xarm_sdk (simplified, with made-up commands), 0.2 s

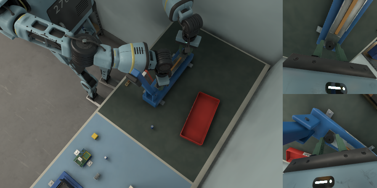R 582 -52 86, 0 -6 -100, -68 73 -4, 38. L 603 181 85, 1 0 -100, -99 -15 -1, 38. Base. Camera 773 -463 1055, -23 31 -92, 85 52 -4
right.set_servo_cartesian([582.3, -51.7, 85.8, -177.7, -2.5, -136.9])
right.set_gripper_position(290)
left.set_servo_cartesian([602.9, 181.5, 84.5, -179.4, -0.3, -81.2])
left.set_gripper_position(290)
base.move(0.0, 0.0, 0.0)

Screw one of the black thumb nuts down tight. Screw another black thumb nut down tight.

right.set_servo_cartesian([582.2, -51.8, 86.1, -179.0, -3.4, -109.8])
left.set_servo_cartesian([602.9, 181.5, 84.5, -179.7, -0.7, -54.2])
base.move(0.0, -0.1, 0.0)
